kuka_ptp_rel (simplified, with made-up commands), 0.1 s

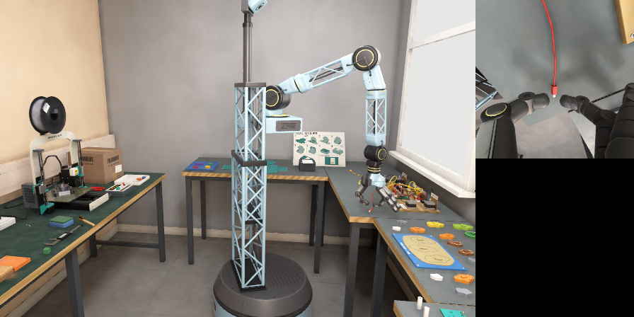R joints 42 63 4 114 -54 6 63, 479 -339 36, -1 -2 -100, 66 -75 1, 17, tips 0 -21 158, 30 124 157, 0 19 160, -30 125 157. Torso joints 739. Base. Camera -506 -1774 635, 19 96 -21, 98 -19 0

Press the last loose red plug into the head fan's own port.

PTP_REL {A1 -0.99, A2 1.13, A3 -0.77, A4 -0.70, A5 -0.25, A6 -0.66, A7 -0.23}
GRIP(18.1)
SET_thumb({thumb_x 0.0, thumb_y -1.5, thumb_z -0.1})
SET_middle({middle_x 0.0, middle_y 1.3, middle_z 0.0})
